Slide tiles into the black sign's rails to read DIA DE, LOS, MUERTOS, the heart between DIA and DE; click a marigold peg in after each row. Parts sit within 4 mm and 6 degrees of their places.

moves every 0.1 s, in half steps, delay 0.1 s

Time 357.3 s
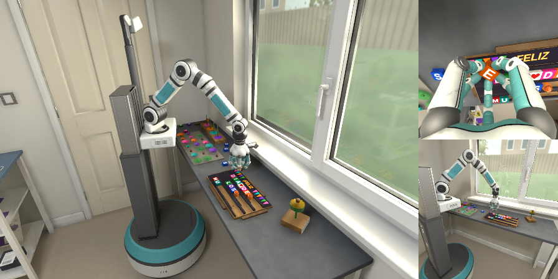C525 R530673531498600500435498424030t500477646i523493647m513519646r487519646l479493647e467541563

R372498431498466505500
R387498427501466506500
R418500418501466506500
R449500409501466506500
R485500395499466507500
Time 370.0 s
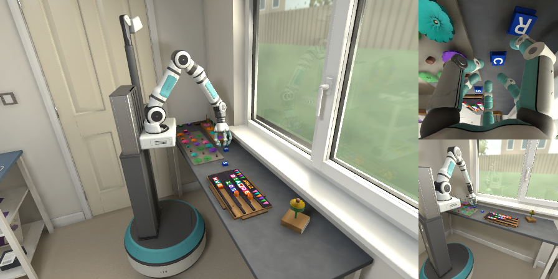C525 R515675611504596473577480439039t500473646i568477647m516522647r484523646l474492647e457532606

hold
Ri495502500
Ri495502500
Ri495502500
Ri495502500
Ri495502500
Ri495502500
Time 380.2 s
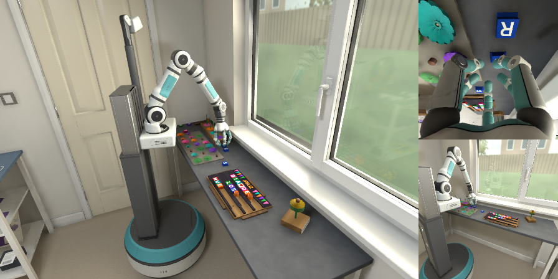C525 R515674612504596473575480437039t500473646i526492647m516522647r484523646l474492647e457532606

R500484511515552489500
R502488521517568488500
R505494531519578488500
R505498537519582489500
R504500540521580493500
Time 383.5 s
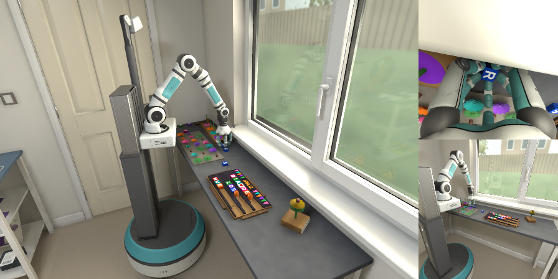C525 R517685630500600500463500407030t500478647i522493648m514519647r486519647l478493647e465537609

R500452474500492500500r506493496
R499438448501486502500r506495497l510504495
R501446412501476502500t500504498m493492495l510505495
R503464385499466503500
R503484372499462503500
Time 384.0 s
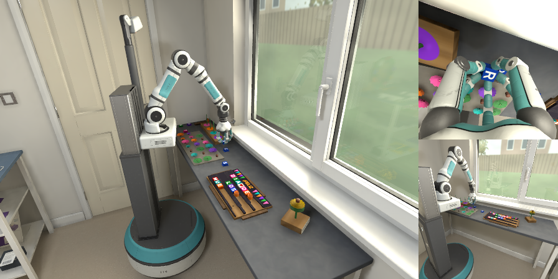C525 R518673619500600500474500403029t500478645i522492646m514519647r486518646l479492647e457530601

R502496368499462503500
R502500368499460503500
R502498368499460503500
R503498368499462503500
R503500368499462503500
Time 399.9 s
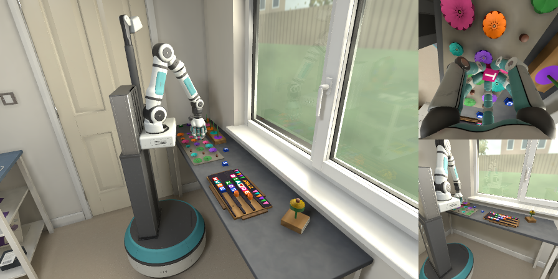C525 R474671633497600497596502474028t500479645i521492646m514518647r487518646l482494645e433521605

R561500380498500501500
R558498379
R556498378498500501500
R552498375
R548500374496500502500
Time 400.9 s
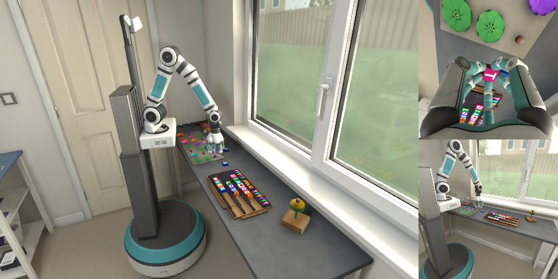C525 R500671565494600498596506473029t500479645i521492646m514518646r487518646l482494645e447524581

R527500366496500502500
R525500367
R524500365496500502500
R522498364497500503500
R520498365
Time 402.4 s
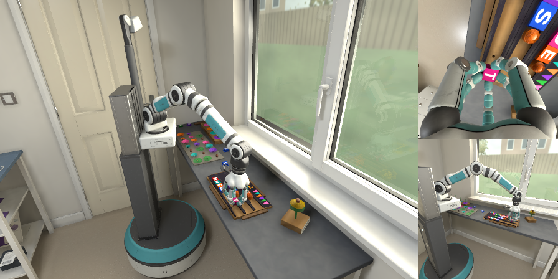C525 R520674459489599497596510472029t500479646i521492646m514518646r487518646l481494646e465564530

R506516480
R502506495i492506496m493492495r507494497l501503500
Rt501500500i494506497m494493496r506496497l500502500
Ri493506497r507495497
hold
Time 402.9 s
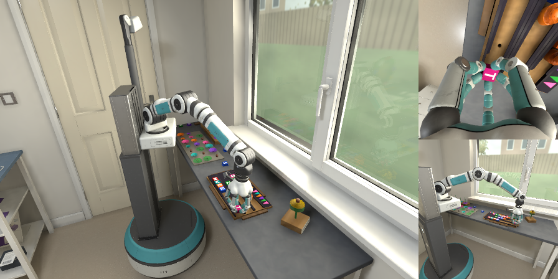C525 R522677454488599496596510472029t500478646i521493646m514519646r486518647l480494646e467573526

hold
hold
R497496503
R496496506m494492495
hold
hold
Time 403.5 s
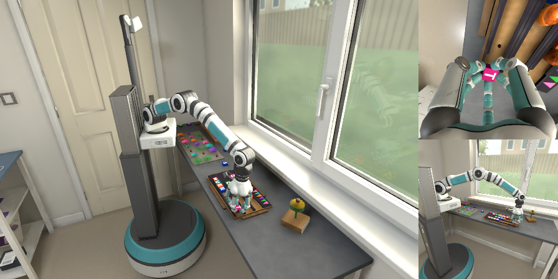C525 R521677454488599496596510472030t500478646i521493647m514519646r486518647l480494646e467573526

hold
R498504501500504500500
R496510502500506500500
R497510503
R499508503
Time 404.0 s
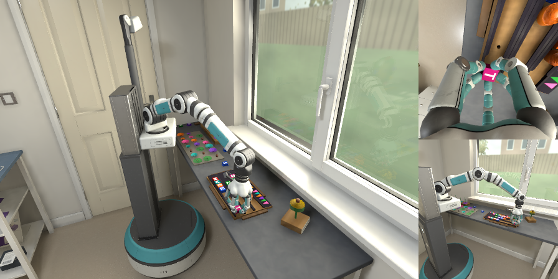C525 R521679454488599496595510470029t500478646i521493647m514519646r486518647l480494646e467573526

R501504502499502498500
R501500502501502493500
R499500503504500489500t500501499
R498500501505498487500m493492495
R496500502503500488500
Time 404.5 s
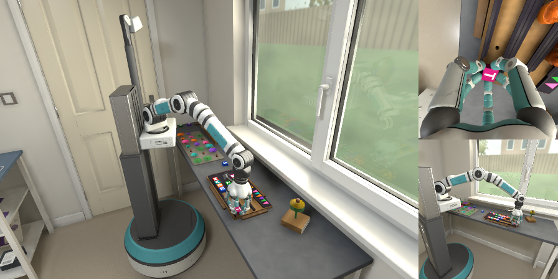C525 R522680455492600498595507469030t500477646i521493647m513518646r486519647l480493646e466573525

R496500502502500490500i494505496
R498498501501500493500t500503499i493505496m494492496r508494496l502503499
R498500501i493506496m494491495r508494495l503503498
Rt500504499i492506496m493491495r509493495l504504498
Rt500504498i491507495r509492494
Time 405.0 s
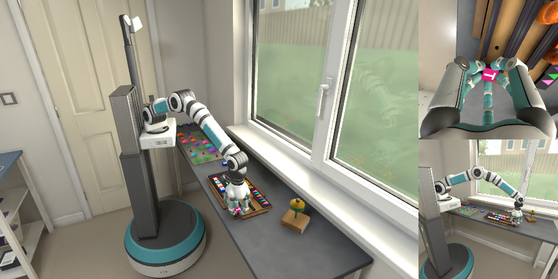C525 R521681455500600500595500469029t500478646i521492646m513518646r486518647l480493646e464571525

Rt500503498i493505496m495493496r507494496
R499498503t500501500i498502499m498498499r502498499l501501500
Rt500499500i501500500m500501500r500501500l499500500
R497498503r500501500
Rt500499500i501500500m501501500r500501500l499500500
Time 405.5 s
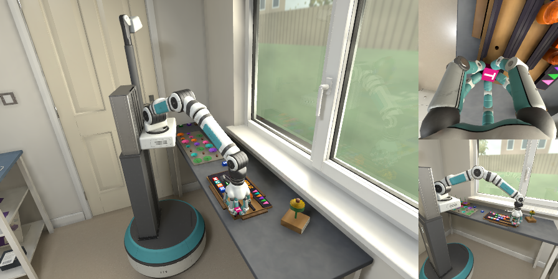C525 R521681455500600500595500469031t500477646i522492647m514519646r485519647l480493646e464571525

Rt500499500i501500500r500501500l498500500
R498498505503500501500t500497500i503499500m502502500r499502500l497499500
R493496518508500503500t500497500l496499500
R486492532513500505500t500498500m502502500
R477490553518500507500m501501500
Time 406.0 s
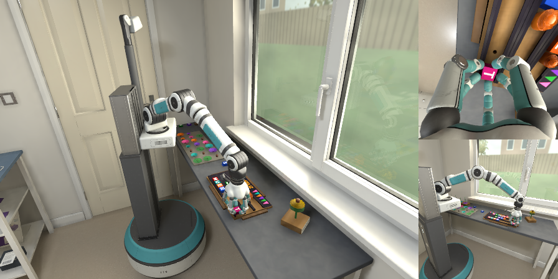C525 R520681457498600504595503469037t500474646i525491647m515521646r484521647l476492646e464571525

R470490572523500507500i501500500l498500500
R467492584518500505500
R466494587510500502500r500501500
R468494582t500499501
R472496571
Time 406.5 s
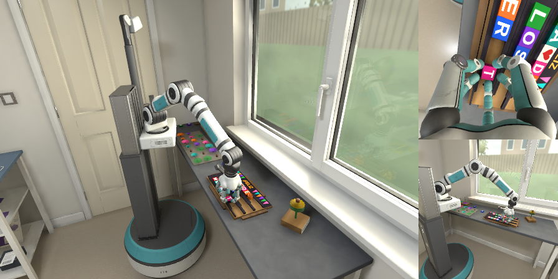C525 R513679478494598518595511470038t500473646i526491647m516522646r484522647l474492646e462561530

R479498553m500501501
R485498535
R491498519
R495498509
R498498505
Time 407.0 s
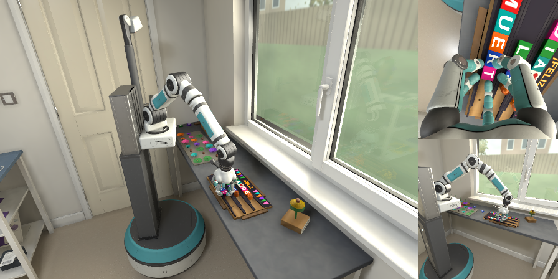C525 R509679489494598518595511470040t500472647i526491647m516523647r483523647l474492646e460552535

hold
Rr501499499
hold
R498496501t500502500i499501500m499498500l501500501
R496488502t500503499i497502499m498497499r503497499l502500500
R496478506t500506498i492503497m495493497r506493497l506502498
R492474527500496500500t500501500i499500500m500499500r502498500l501500500
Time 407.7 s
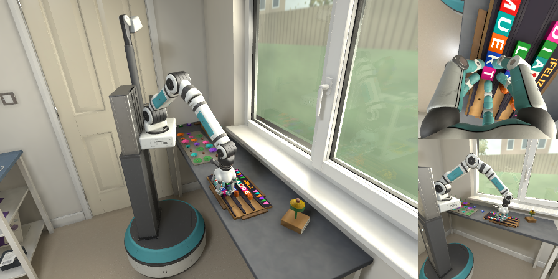C525 R508678489494598518595511470036t500475646i524492646m515521647r484522646l475492646e459551536

R487476551499494498500t500499501r500500501
R480484585498490496500m502503501
R474492611498488496500
R472496626499486498500t500499500i501500500
R472498630499484498500
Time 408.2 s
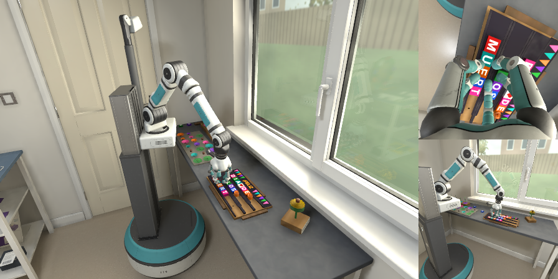C525 R504674510495598516597509478035t500475647i524492646m515521646r485520647l476492646e456540546

R474498631498484496500
R476498630498486496500
R477498628498486496500
R477498628499486498500
R478498630501486497500
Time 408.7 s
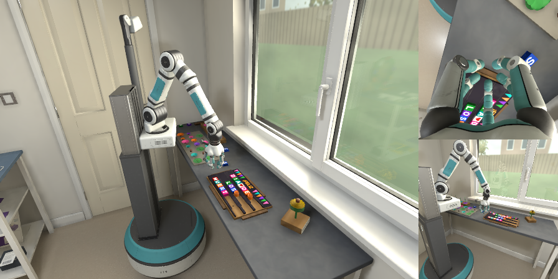C525 R498674546495599513600506492035t500474647i524492646m515521646r485520647l476492646e450529565

R481498631501484497500
R480498629499484498500
R478498630498486496500
R477498628500486496500
R477498628501486497500
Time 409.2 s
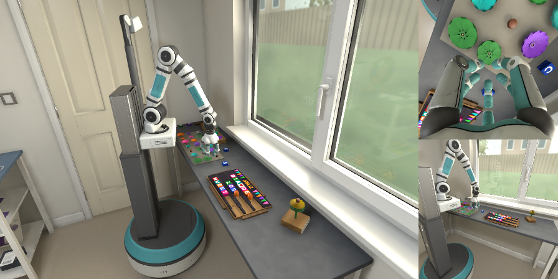C525 R492674582496599510600503507035t500474647i524492646m515521646r485520647l476492646e445524582

R475500629501484497500
R473500628501484497500
R473498628501486497500
R473498628501486497500
R470498626499484498500
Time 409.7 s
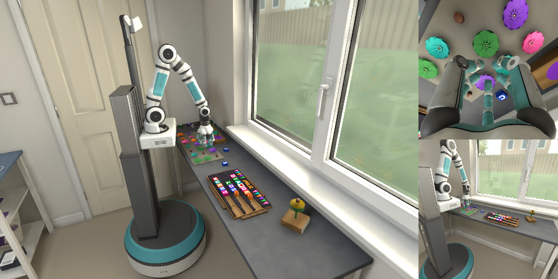C525 R485674618498600508598501521035t500474647i524492646m515521646r485520647l476492646e440522596

R467498625500484500500
R466498626502486499500
R464498627502486499500
R462498628500486500500
R461498626499484498500
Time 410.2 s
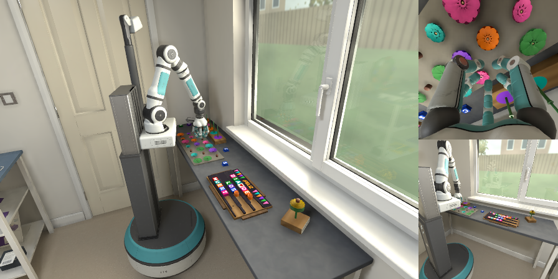C525 R475674653498600505594500535035t500474647i524492646m515521646r485520647l476492646e438524610

R461498626499484498500
R459498627500486500500
R459498627500486500500
R458498625500484500500
R458498625499484498500
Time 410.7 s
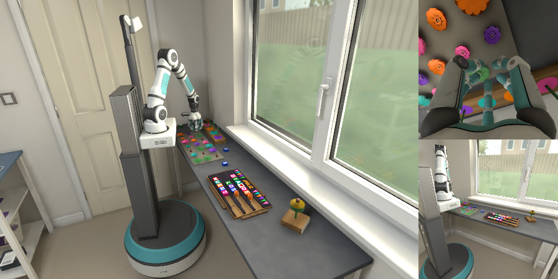C525 R464674687499600503588500548035t500474647i524492646m515521646r485520647l476492646e435530628

R460498624499486498500
R460498624500486500500
R463498625498484501500
R463498625500486500500
R465500620500490500500
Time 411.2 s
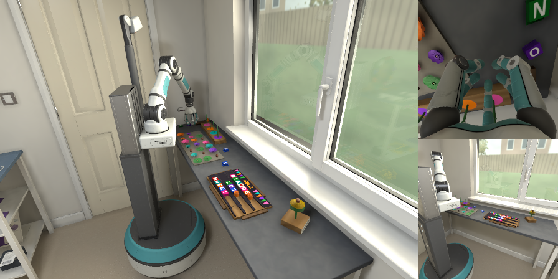C525 R453674722500600500580500560035t500474647i524492646m515521646r485520647l476492646e431542646

R469510605500494500500
R476520585
R487522551
R494516520
R497508503
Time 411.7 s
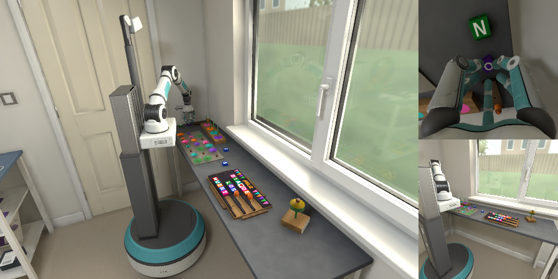C525 R447678745500600499578501563035t500474647i524492646m515521646r485520647l476492646e429559661

hold
R501498497
hold
hold
hold
R500498496
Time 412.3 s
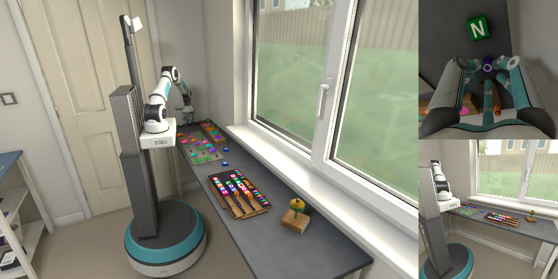C525 R447679745500600500578500563035t500474647i524492646m515521646r485520647l476492646e429560662

hold
hold
hold
R501502497
R501508497
R499518498
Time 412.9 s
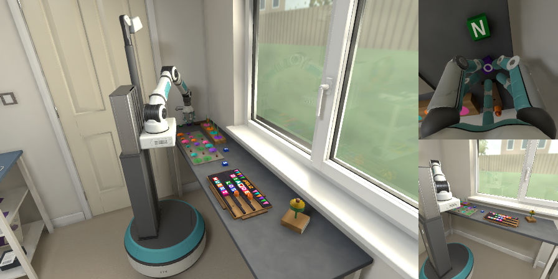C525 R447680745500600500578500563035t500474647i524492646m515521646r485520647l476492646e429560662

R499524498
R499520498
R499510498
hold
R498500496
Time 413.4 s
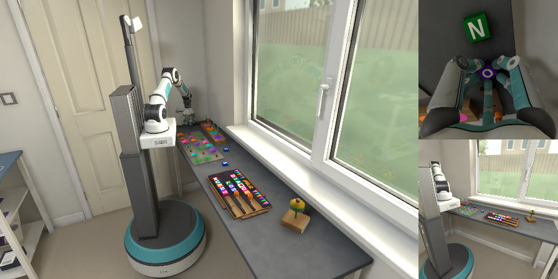C525 R447684745500600500578500563035t500474647i524492646m515521646r485520647l476492646e429563663

hold
hold
R499500498t500502500i499500500m499499500r501498500l501501500
R499500498501502497500t500506500i496502500m497496500r503496500l504502500
Rr503496500
R499498498500500500500i498501500m497496500l502500500
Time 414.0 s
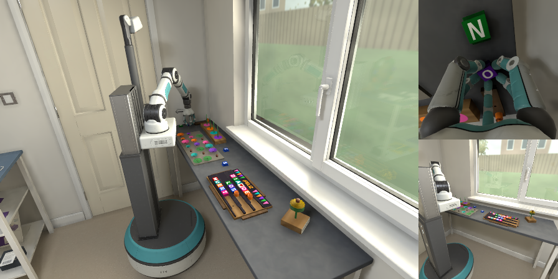C525 R447685745501600500578499562031t500477647i523493647m514519647r486519647l477493647e429563663

Rt500503498i496501498m498496498r503495497l504501498
Rt500506496i491502495m495492495r506491494l509502495
Rt500508496i490503495m494491494r507490494l510503495
hold
R501492497i491502496
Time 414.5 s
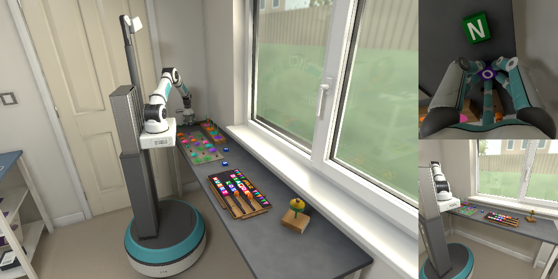C525 R447685745500600500578500563030t500478647i522493646m514519647r487518647l478493646e429563663

R501480497r507490494
R504462485
R510442463500502500500
R518440431
R528454398500504500500
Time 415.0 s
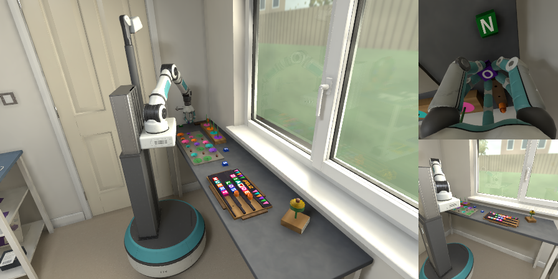C525 R449676740500600500578499562030t500478647i522493646m514519647r487518647l478493646e429556659

R538474377499504498500
R543490372501504497500
R543498372499504498500
R545498373499504498500
R550498374499504498500
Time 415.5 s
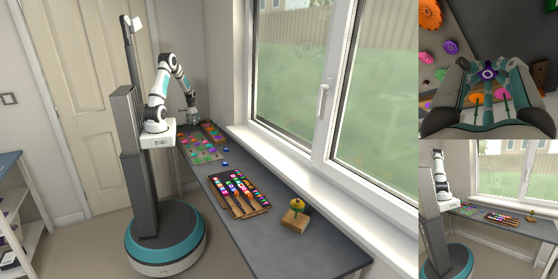C525 R460671706502600501581498559030t500478647i522493646m514519647r487518647l478493646e432537640

R552498373499506498500
R552498373499506498500m493492495l508503496
R552498375499504498500
R554498374499504498500
R554500374499504498500
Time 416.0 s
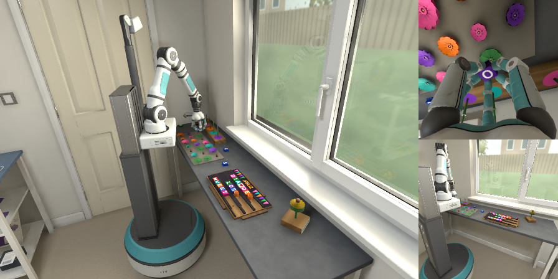C525 R474671671503600502583497555030t500478647i522493646m513519647r486518647l478494646e436528622

R554500374499504498500
R552498375498504496500
R551498375498506496500
R550498374
R546498371499504498500
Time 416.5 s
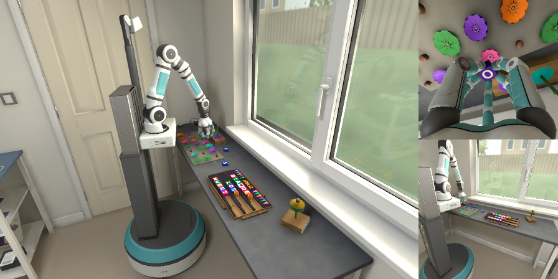C525 R488671637504600503586495552030t500478647i522493646m513519647r486518647l478494646e439523606

R544498372499506498500
R542498371499504498500m492492494r508490493l508501496
R539498370498504496500
R537498368498504496500
R532500368499504498500
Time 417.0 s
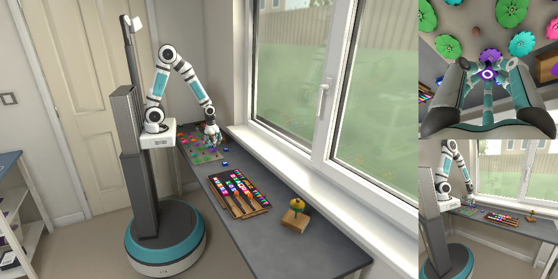C525 R499671601506600503587493548030t500478647i522493646m513519647r486518647l478494646e441522593

R529500367499506498500
R529498365499506498500
R525498363499504498500
R521500362497504499500
R519498363497504499500
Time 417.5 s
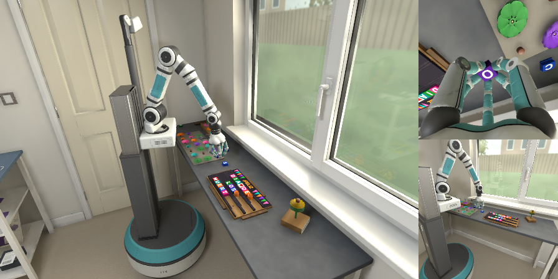C525 R506671565508600504589491544030t500478647i522493646m513519647r486518647l478494646e446524579

R519498363499504498500i492501496r509491494l508502497
R516500362499506498500
R516500362499506498500
R516498362499504498500
R516498362499504498500
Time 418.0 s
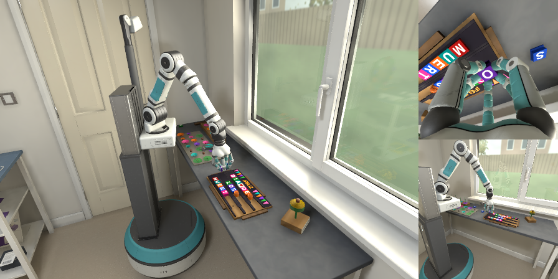C525 R511671527509599504591490540030t500478647i522493646m513519647r486518647l478494646e450530563

R515498365499504498500
R516498367499504498500
R518498366499506498500
R521500367499506498500
R523500368499504498500
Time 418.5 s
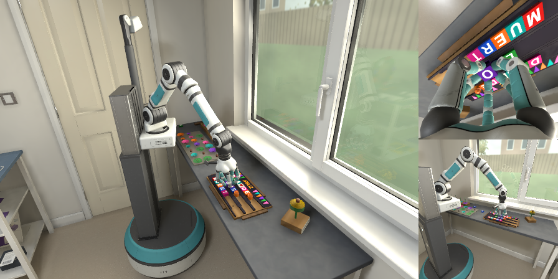C525 R515671490511599505593488536030t500478647i522493646m513519647r486518647l478494646e455541545

R526500369
R524508380499502498500
R521522399
R517526429497502499500
R509522466
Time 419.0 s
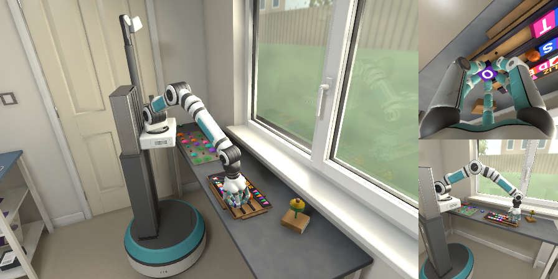C525 R522675457511599505593488534030t500478647i522493646m513519647r486518647l478494646e460562527

R502510490
R500502500
hold
hold
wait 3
R497496503
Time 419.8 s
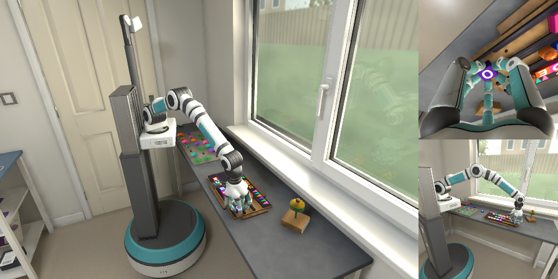C525 R523678454512599504593488534030t500478647i522493646m513519647r486518647l478494646e461568524

hold
R497498503i492501497m491492494r510491494l508501497
hold
hold
Rm498495497r503493496
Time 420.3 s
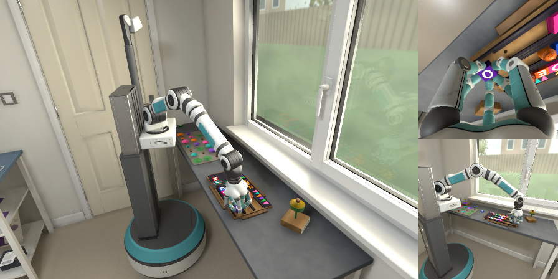C525 R523678455512599504593488534024t500478647i522493646m508517644r492517645l478494646e461567524

Rt500508496i491502496m501495499r499493497l509501496
hold
Rm502494499r498492498
hold
Rm503493498r497492498
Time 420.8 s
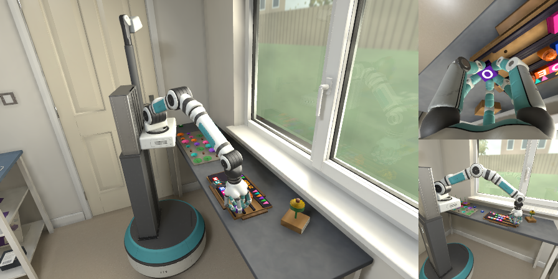C525 R523678455512599504593488534024t500478647i522493646m508517644r492517645l478493646e461567524

hold
R498502501499500503500
R500508500495498504500
R500512500i491501496m501495498r498493498
R498508501
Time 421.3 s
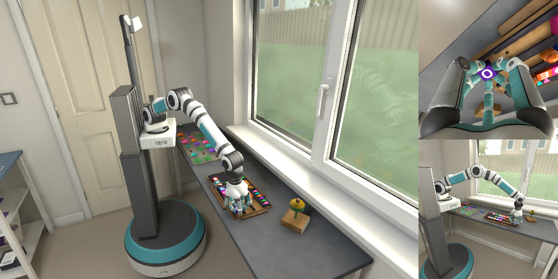C525 R523679455510600502593490535025t500477647i522493646m511516645r490516645l478493646e461568524

R496504500499500503500
R494500501498500505500
R496502502496500511500t500509495i491500496m501495499
R499502503495500513500l510501496
R501502502496502511500
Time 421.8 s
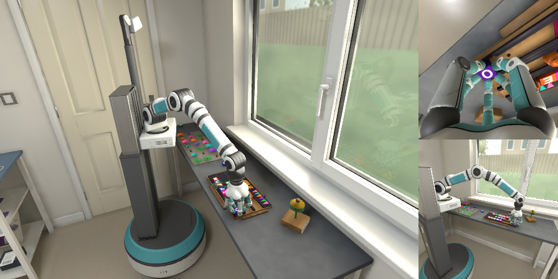C525 R522680454504600500594497535026t500477647i522493646m512517645r488516646l478493646e463570524

R501502502497502508500
R501500502498500505500
hold
hold
Rt500505498i495500498m501498499r499497499l505500497
R497498503t500501500i499500500m500500501r500500501l500501500
